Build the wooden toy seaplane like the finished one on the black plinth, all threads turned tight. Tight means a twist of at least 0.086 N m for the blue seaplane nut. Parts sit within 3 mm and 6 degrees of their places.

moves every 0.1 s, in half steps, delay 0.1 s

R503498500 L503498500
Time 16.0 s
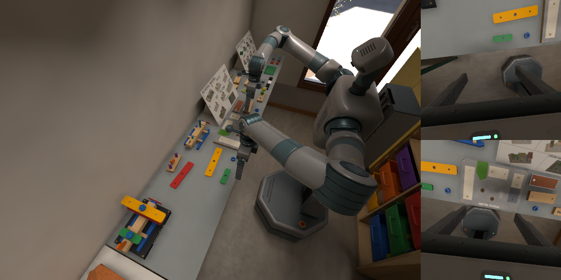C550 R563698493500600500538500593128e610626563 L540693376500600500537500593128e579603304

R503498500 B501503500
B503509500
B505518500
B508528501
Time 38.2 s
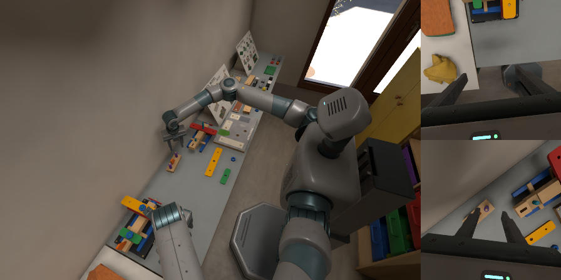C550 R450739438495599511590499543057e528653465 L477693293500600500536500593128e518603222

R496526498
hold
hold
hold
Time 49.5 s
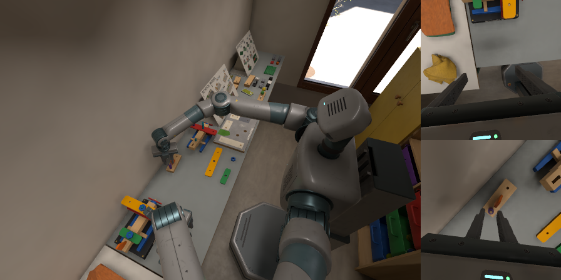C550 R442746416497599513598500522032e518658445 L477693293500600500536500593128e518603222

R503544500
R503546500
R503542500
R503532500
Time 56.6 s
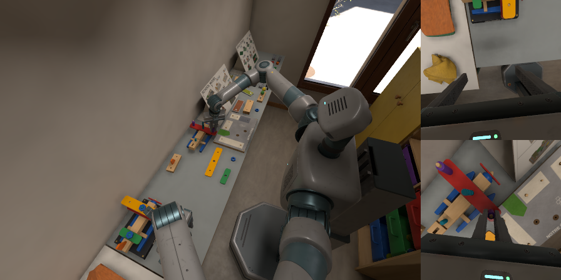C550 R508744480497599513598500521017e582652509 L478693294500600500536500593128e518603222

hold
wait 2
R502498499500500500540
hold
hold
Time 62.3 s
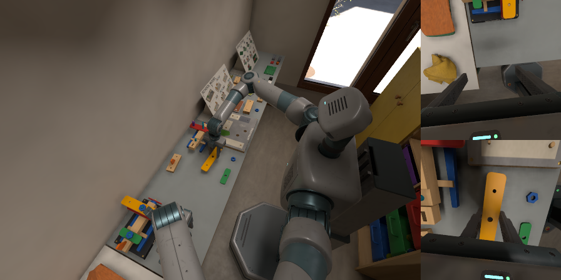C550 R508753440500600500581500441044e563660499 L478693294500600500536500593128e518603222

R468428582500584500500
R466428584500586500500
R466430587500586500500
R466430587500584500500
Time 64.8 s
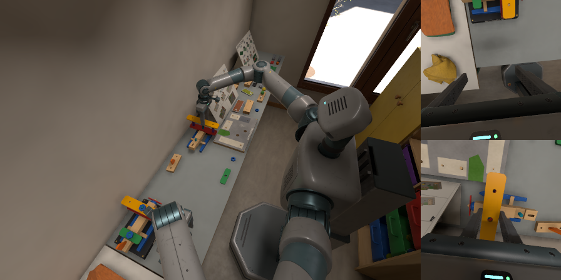C550 R494730487500600500458500409044e576651506 L478693294500600500536500593128e518603222

R504522502
R502522499500500500500
R502520499
R502518499
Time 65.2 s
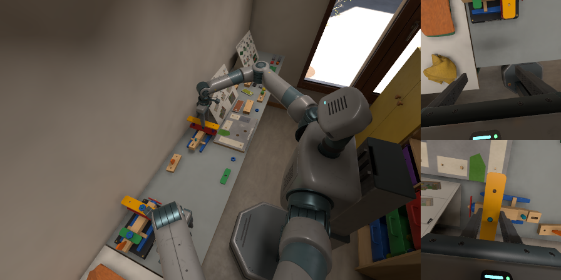C550 R494734487501600500459501409044e575651506 L478693294500600500536500593128e518603222

R503512500
hold
hold
hold
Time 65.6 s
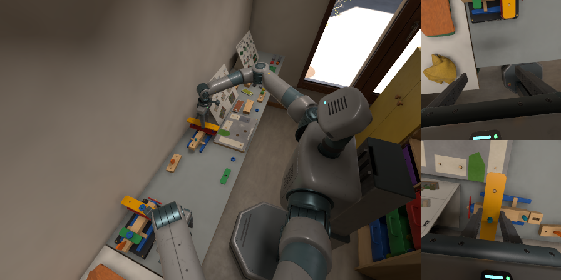C550 R494736487500600500459500409044e575652506 L478693294500600500536500593128e518603222

hold
hold
R503500500
hold
hold
R503500500500500500513
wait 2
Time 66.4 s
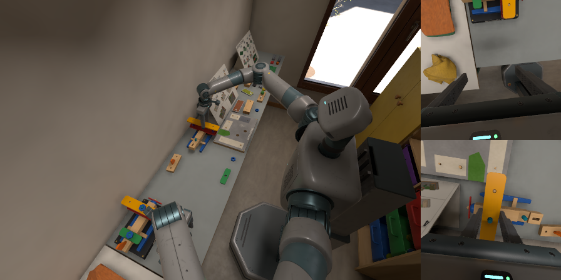C550 R494736487500600500459500409057e576652506 L478693294500600500536500593128e518603222

hold
R502486499500498500500
R503466497500492500500
R512450477500480500500
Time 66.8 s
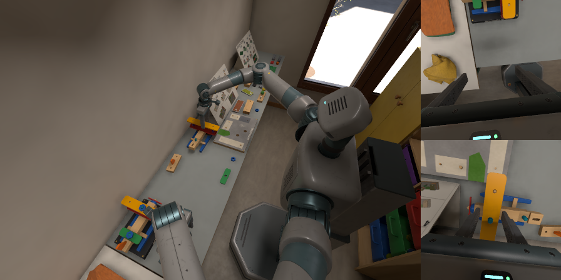C550 R494735487501600500460500408057e576652506 L478693294500600500536500593128e518603222

R527444443500460500500
R546460406500442500500
R558490377500430500500
R567518362500424500500e492504496
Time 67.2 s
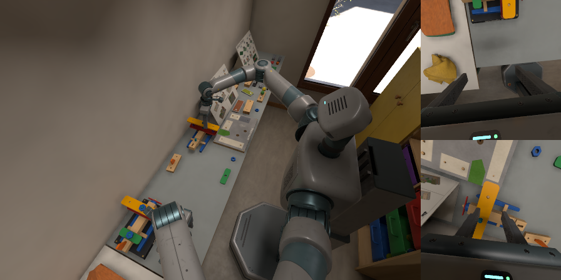C550 R500728475500600501486501401057e578649507 L478693294500600500536500593128e518603222

R570536354499422498500e481512493
R572542353499420498500e467514486
R571542351499420498500e455518481
R573544351497420500500e445522473
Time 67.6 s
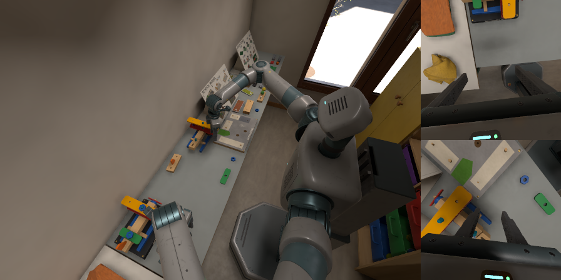C550 R511734451500600501531501405057e574650505 L478693294500600500536500593128e517603222

R571544351497420500500
R572548353497420500500
R570552357499420498500
R563562370499426498500
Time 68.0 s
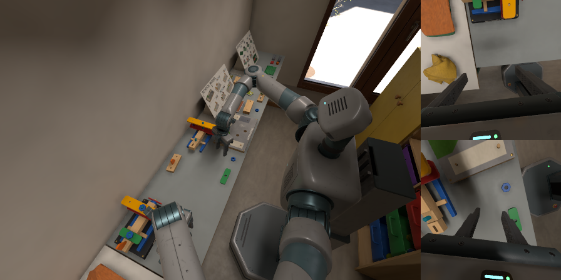C550 R522742427500600501570501428057e562655499 L478693294500600500536500593128e518603222

R550572398497434500500
R536574431497448500500e451550460
R522568461497462500500
R511552482500478500500
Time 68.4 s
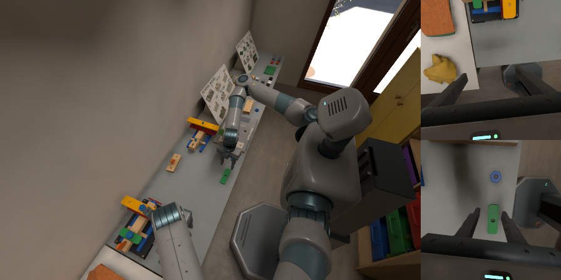C550 R529754413500600500589500455057e552664491 L477693294500600500536500593128e518603222

R506530495
R504512499500496500500
R503502500
hold
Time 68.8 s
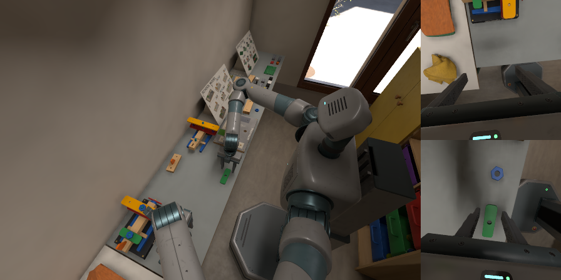C550 R529758412500600501591500459057e551666490 L478693294500600500536500593128e518603222

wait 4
R501498502
hold
hold
R504506502498500501490
R504516502
R504522502
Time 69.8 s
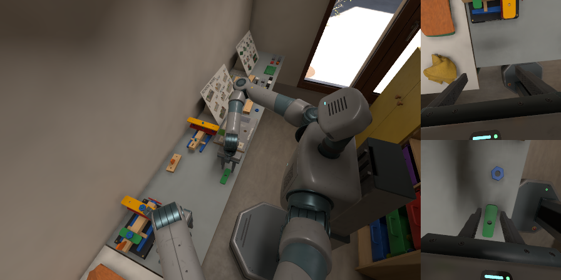C550 R529759412500600500591500459047e551667490 L477693294500600500536500593128e518603222

R503524503
R501522502
R503520500
hold
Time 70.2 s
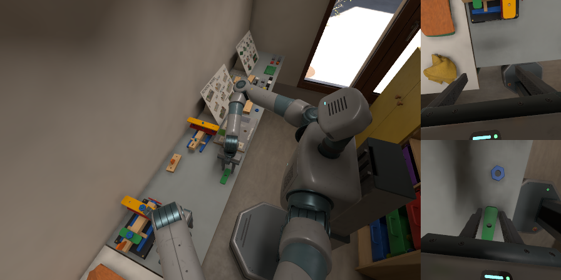C550 R529763412500600500591500459047e552670490 L477693294500600500536500593128e518603222

R503506500
hold
hold
hold
R503498500500500500460
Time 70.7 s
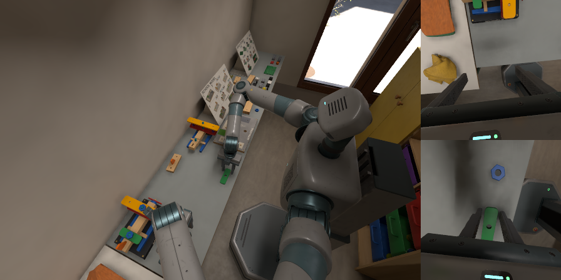C550 R529764412500600500591500459047e552671490 L477693294500600500536500593128e518603222

R503498500500500500460
R503498500500500500466
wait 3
R501486502500502500500
R500474503500506500500
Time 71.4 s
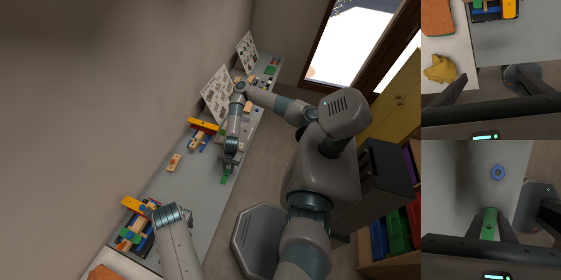C550 R530764412500600500591500459034e552670490 L477693294500600500536500593128e518603222

R490458513500520500500
R478448527500534500500
R459444548500554500500e526462525
R442444568500568500500e536456533
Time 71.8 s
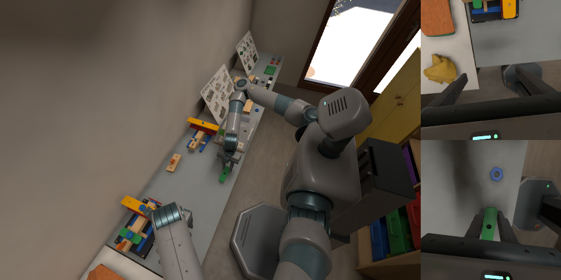C550 R527757415500600500585500448034e554666493 L477693293500600500536500593128e518603222

R429446581498578501500
R423450589498582501500
R420452591501582502500
R420452591501582502500
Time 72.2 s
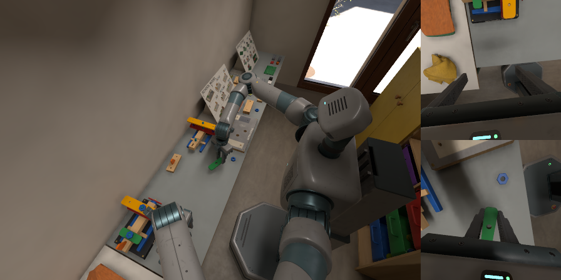C550 R516749428500600499556499417034e561660498 L478693294500600500536500593128e518603222

R420452591501584502500e513470510
R420452591501584502500
R420454591500584500500
R420456588500582500500
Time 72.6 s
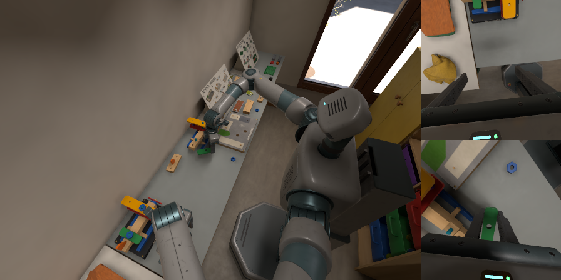C550 R502741442500600500511500401034e563656500 L477693294500600500536500593128e518604222

R426466583501576502500
R434480574501566502500
R453504553501550502500
R472524535501536502500
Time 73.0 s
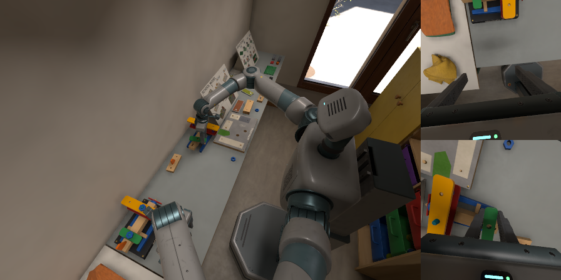C550 R490737456500600500469500405034e561655499 L477693294500600500536500593128e518604222

R489526518
hold
hold
hold
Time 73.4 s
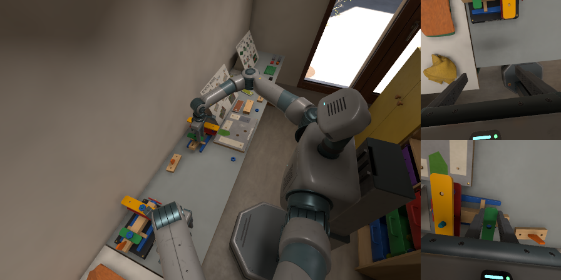C550 R487740459500600500458500409034e561657498 L477693294500600500536500593128e518604222

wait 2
R502504499
R503512497
R503520497
R502526499
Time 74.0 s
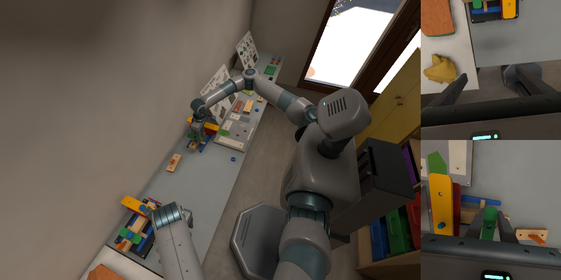C550 R487742458500600500458500409034e561658498 L478693294500600500536500593128e518604222

R502528499
R503526500
R503524500
R503518500
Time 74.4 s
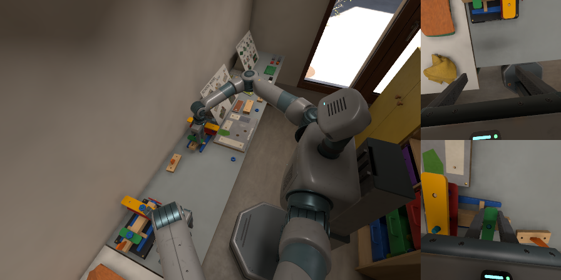C550 R487746458500600500459500409034e560660498 L477693294500600500536500593128e518604222

R501512502
hold
hold
hold
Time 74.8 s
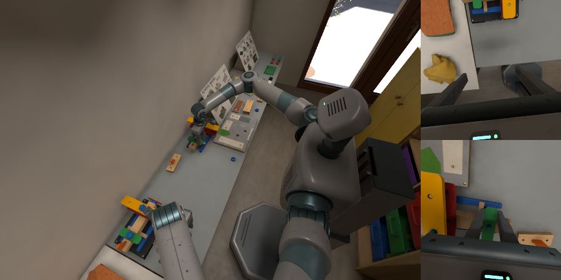C550 R487748458500600500459500409034e560661498 L478693294500600500536500593128e518604222

R502498499500502500513
hold
hold
R503498500
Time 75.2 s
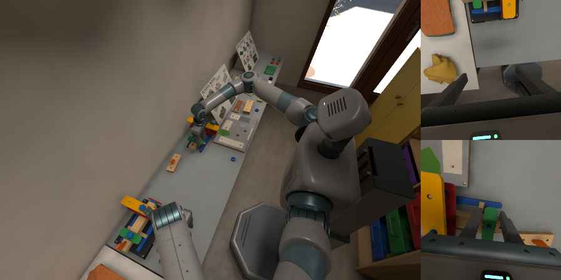C550 R487748458500600500458500409047e560661498 L477693294500600500536500593128e518604222

R503496500
R506480500500496500500
R512462495500492500500
R538460483500480500500e519474513
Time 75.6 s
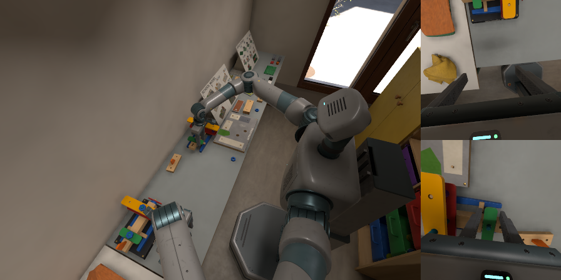C550 R487746458500600500459500409047e561660498 L477693294500600500536500593128e518604222

R566470470500468500500e534478521
R594490460500458500500e542490525
R607506454500454500500e545500525
R612516450499452498500e543506523
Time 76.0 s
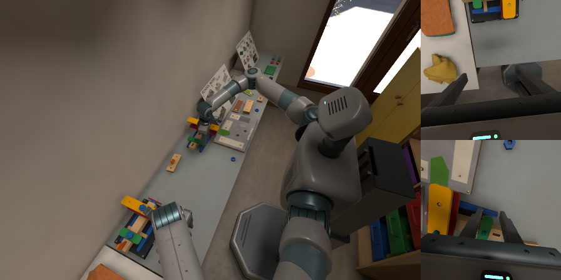C550 R500743453499600501479501402047e567657502 L478693294500600500536500593128e518603222

R614520448499452498500e541512520
R614520448499452498500e540514519
R616522449499452498500e534512516
R616522449499450498500
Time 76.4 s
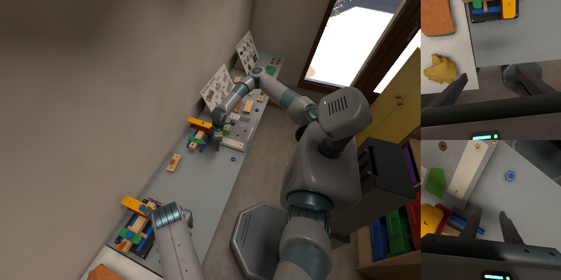C550 R518747444499600500506500400047e574659505 L478693294500600500536500593128e517603222

R614526448499450498500
R602528453499454498500
R585536462499460498500
R560544475500470500500
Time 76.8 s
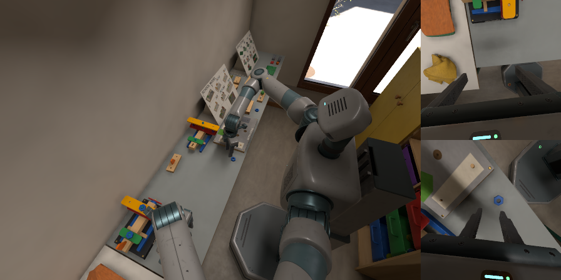C550 R535752437500600500532500405047e578663507 L478693294500600500536500593128e518604222

R537546485500480500500
R518534493
R507518496
Re497496500
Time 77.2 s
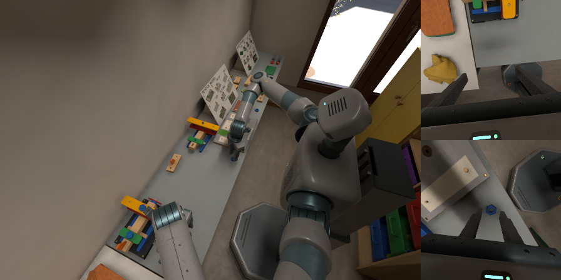C550 R539758435500600500541500409047e578667507 L477693294500600500536500593128e518604222

hold
hold
hold
hold
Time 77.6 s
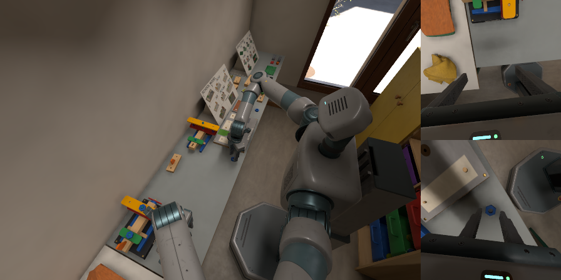C550 R540758435500600500541500409047e578666506 L478693294500600500536500593128e517603222

R501508502500498500494
R504516502
R504522502
R504522502
R501520502
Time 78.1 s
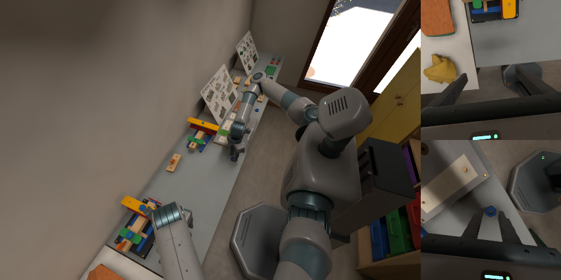C550 R540761435500600500541500409041e578668506 L478693294500600500536500593128e517603222

R501518502500500500500
hold
hold
R502500499
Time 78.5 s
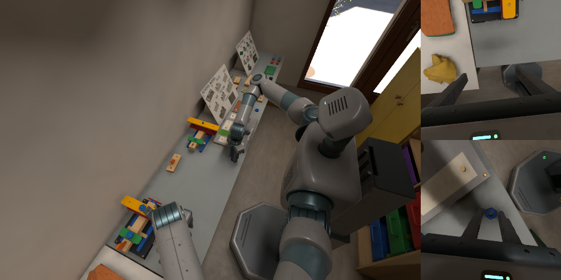C550 R540764435500600500541500409041e578670506 L478693294500600500536500593128e517603222

hold
hold
hold
R503498500500500500460
hold
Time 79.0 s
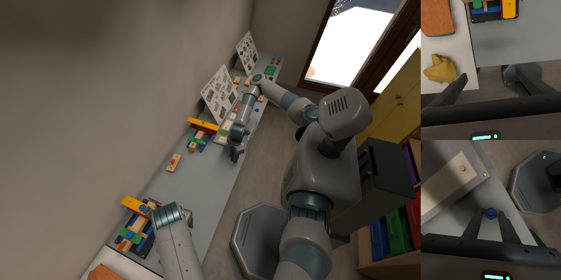C550 R540764435500600500541500409029e578670506 L478693294500600500536500593128e517603222

hold
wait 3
R500486500500498500500
R500472500500494500500
R497454505500480500500
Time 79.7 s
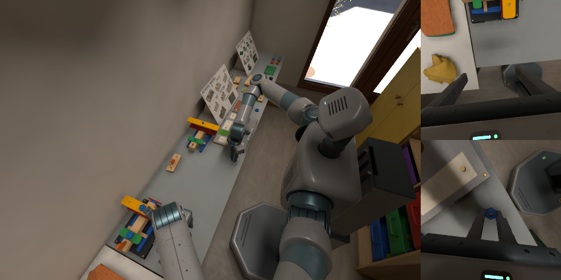C550 R540762435500600500542500409029e578669506 L478693294500600500536500593128e517603222

R490440513500464500500
R475426532500446500500
R459420548500430500500e513424510
R444422563500422500500
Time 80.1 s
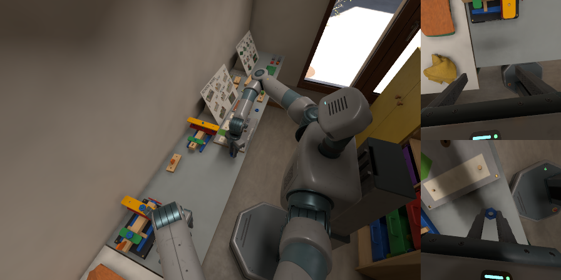C550 R536751439500600500565500424029e580660508 L478693294500600500536500593128e517603222

R434428574500416500500
R428434579500416500500
R426438583500414500500
R426442583500414500500
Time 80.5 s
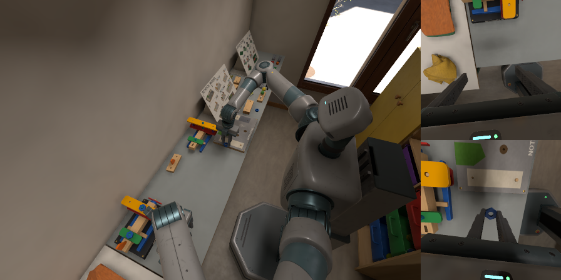C550 R525740451500600500592499461029e583650509 L478693294500600500536500593128e517603222

R425442585501414502500
R425442585501414502500e489470493
R425442585501414502500e485468492
R426442583501414502500
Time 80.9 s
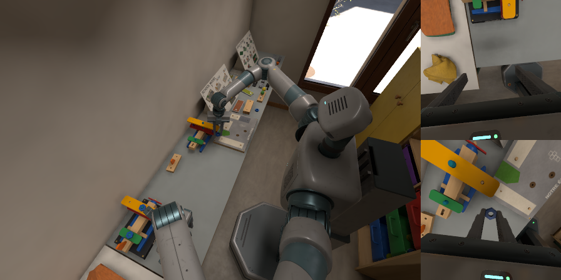C550 R512731465500600500600500509029e583645509 L478693294500600500536500593128e518603222

R426442583501414502500
R425446585501414502500
R425454585501414502500
R430478578501420502500
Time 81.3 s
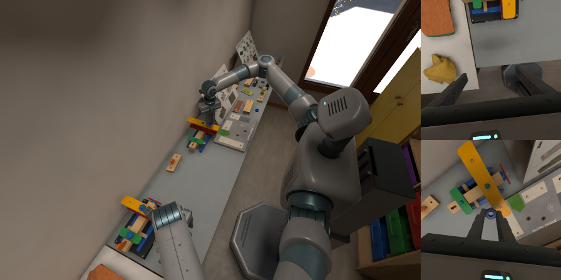C550 R499722479500600499584500554029e579643507 L478693294500600500536500593128e518603222

R439504567501428502500
R459528548503444500500
R478540527503460500500
R493534511
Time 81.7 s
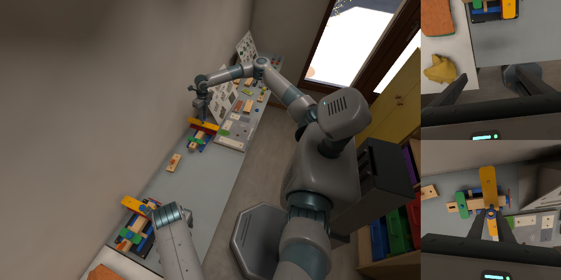C550 R491725488501600500561500580029e573645505 L477693294500600500536500593128e518603222

R500518503501490502500
R503506500
hold
hold
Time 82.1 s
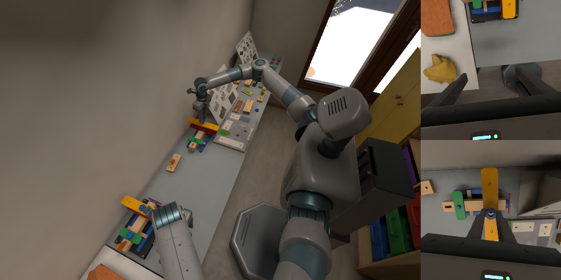C550 R491728488500600500557500582029e573647505 L478693294500600500536500593128e518603222

hold
R502502499
R503504497
R504508499
R504510499
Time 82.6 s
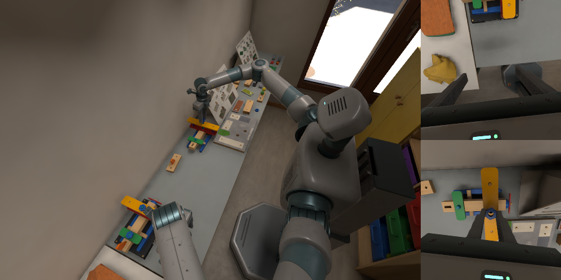C550 R491728488500600500557500582029e573647505 L478693294500600500536500593128e518603222

R503512500
R503510500
R502508499
R502506499498504501500
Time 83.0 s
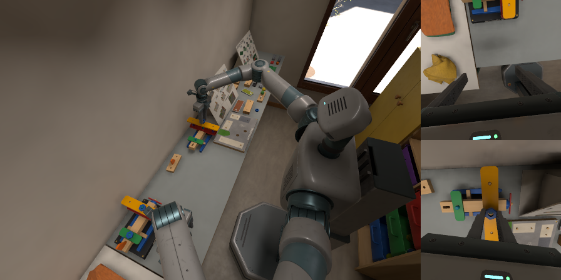C550 R491730488500600500557500582029e573648505 L478693294500600500536500593128e518603222

R502504499498522501500e496498498
R503502500500546500500
R503502500500580500500
R502502499500610500500
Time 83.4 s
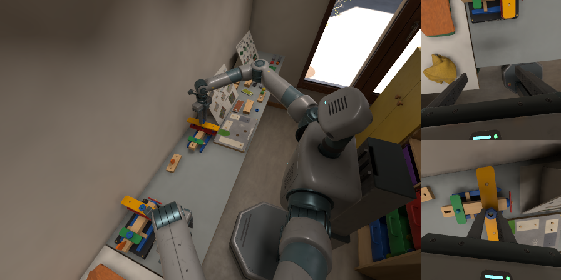C550 R491731488500600500573500568029e573648505 L478693294500600500536500593128e517603222

R502502499500628500500e495496497
R502502499500636500500
R501502502500638500500
R501502502500640500500
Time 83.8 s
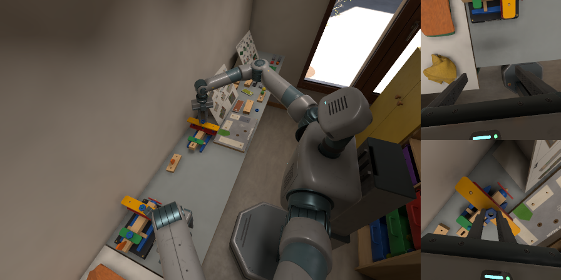C550 R491731488500600500600500501029e573647505 L478693294500600500536500593128e518603222

R501502502500640500500e495494497
R501502502500640500500
R501502502500640500500
R501502502502640499500
